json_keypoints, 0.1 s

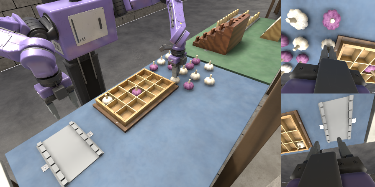R 452 -340 173, 0 0 -100, 1 -100 0, 60. L 527 220 55, 0 0 -100, 2 -100 0, 9. Base. Camera 933 -426 582, -55 51 -66, 71 70 -5
{"right": {"points": [452.1, -339.7, 292.5, 451.8, -299.9, 172.5, 452.9, -380.0, 172.6]}, "left": {"points": [526.8, 220.4, 175.0, 527.1, 206.2, 55.0, 526.6, 234.7, 54.9]}, "base": [0.0, 0.0, 0.000]}

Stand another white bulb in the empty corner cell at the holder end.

{"right": {"points": [451.8, -339.6, 292.7, 451.5, -299.8, 172.6, 452.7, -380.0, 172.8]}, "left": {"points": [526.8, 220.5, 177.3, 527.2, 207.7, 57.3, 526.7, 233.2, 57.3]}}
